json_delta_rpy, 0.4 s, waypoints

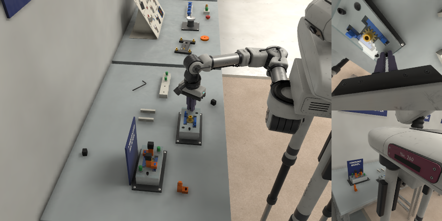R 578 -210 69, -2 0 -100, 92 -40 -1, 9. Base. Camera 474 860 952, 15 -75 -64, -98 -20 0

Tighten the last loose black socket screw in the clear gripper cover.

{"arm": {"position": {"x": 0.6, "y": 0.9, "z": 0.4}, "rotation": {"roll": -0.6, "pitch": -0.8, "yaw": -53.7}, "grip": 0.00}, "base": {"forward": 0.0, "left": -0.2, "turn_left": 0.0}}
